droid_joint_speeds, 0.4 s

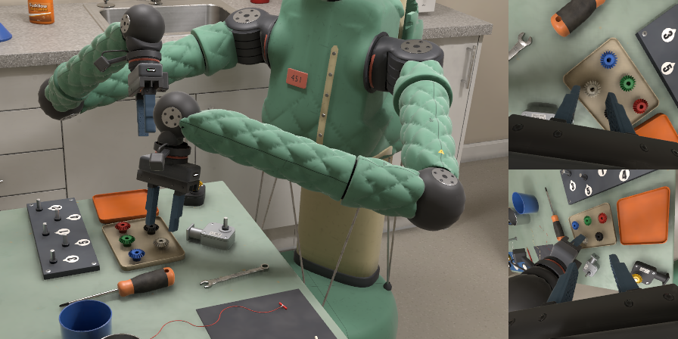R joints 72 36 -48 118 -107 98 107, 731 -74 198, 37 33 -87, -50 -72 -49, 50. L joints 79 29 -72 101 -112 100 73, 818 34 61, 26 3 -97, 10 -99 0, 41. Torso joints 457. Camera 1755 793 747, -78 -46 -43, -53 85 4

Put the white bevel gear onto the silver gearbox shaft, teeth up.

[0.00, 0.00, 0.00, 0.00, 0.00, 0.00, 0.00, 0.54, -0.07, -0.01, -0.04, -0.02, -0.08, -0.03, 0.14, 0.63, 0.000]
